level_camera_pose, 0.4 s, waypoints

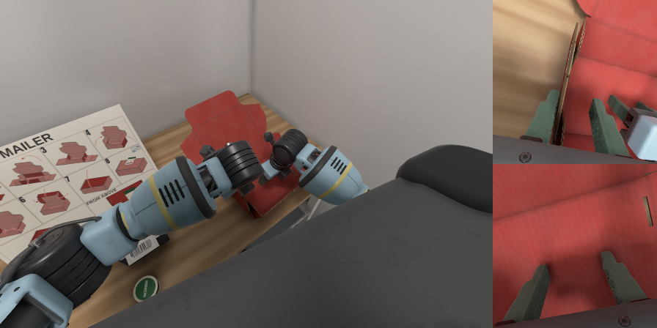R 79 597 412, -16 96 21, 79 0 62, 60. L -31 490 314, -9 91 39, 75 -20 63, 36. Base. Head -25 52. Camera 614, 0 79 62, 100 0 0
R520649353484596521579500562060 L492623329491591539575480563036 B500500500 E500500

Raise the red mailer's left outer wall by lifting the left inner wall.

R519652352483597520578501562060 L482613319494588548574472561063
